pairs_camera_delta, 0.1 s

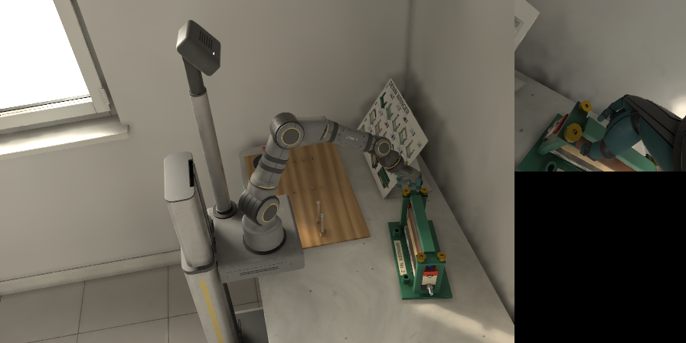R 508 56 1803, 12 73 68, 96 7 -25, 28, tips 13 11 105, 12 67 106, 5 37 60. Base. Camera 2283, -12 -73 -67

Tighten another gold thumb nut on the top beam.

position x=+11 y=+22 z=-43 rotation rx=-0.5 ry=-3.1 rz=-2.8 grip=-1 thumb thumb_x=+0 thumb_y=+0 thumb_z=+0 index index_x=+0 index_y=+0 index_z=+0 middle middle_x=+0 middle_y=+0 middle_z=+1 | base forward=+0 left=+0 turn_left=+0.0
